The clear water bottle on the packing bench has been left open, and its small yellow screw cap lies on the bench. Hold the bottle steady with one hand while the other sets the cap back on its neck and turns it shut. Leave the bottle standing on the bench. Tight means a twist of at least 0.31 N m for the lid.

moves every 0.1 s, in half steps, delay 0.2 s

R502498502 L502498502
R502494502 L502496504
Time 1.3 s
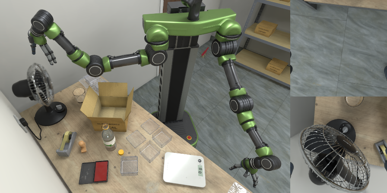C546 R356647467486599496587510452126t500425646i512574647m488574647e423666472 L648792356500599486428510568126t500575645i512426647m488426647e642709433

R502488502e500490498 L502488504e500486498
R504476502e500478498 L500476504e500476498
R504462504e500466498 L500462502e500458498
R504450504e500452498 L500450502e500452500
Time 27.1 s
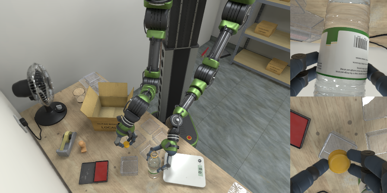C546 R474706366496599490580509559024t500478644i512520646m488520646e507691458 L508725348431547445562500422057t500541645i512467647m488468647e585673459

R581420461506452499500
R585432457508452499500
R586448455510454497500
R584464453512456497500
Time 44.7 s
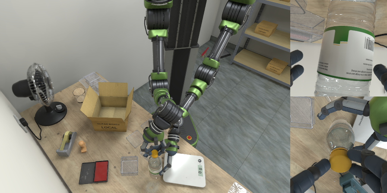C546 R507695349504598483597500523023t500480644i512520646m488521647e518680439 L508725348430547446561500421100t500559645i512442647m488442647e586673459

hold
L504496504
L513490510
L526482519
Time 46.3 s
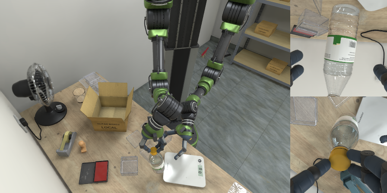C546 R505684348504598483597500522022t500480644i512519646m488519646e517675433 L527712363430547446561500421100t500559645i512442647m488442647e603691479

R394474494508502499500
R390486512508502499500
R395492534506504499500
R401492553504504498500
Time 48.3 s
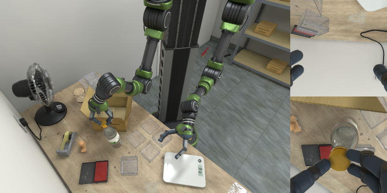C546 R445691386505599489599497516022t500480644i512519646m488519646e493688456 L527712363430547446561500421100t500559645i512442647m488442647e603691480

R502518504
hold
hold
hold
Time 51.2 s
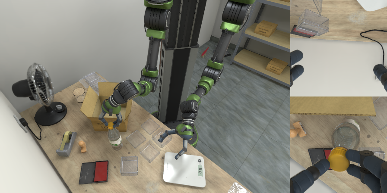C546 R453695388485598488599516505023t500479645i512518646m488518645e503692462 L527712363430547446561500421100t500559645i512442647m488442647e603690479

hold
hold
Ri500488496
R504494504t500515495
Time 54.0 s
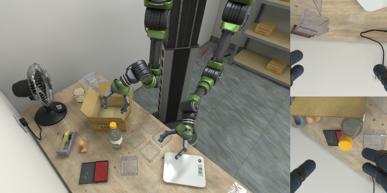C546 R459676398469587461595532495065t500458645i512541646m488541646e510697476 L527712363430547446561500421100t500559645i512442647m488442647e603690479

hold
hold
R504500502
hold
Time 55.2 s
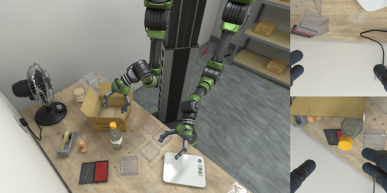C546 R460676398468586461594533495065t500458645i512541646m488541646e510697476 L527712363430547446561500421100t500559645i512442647m488442647e603691479

hold
hold
hold
hold
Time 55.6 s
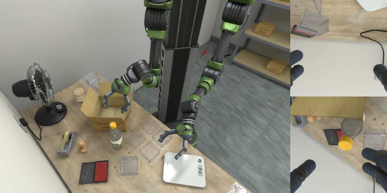C546 R460676398468586461594533495065t500458645i512541646m488541646e510697476 L527712363430547446561500421100t500559645i512442647m488442647e603691479

done
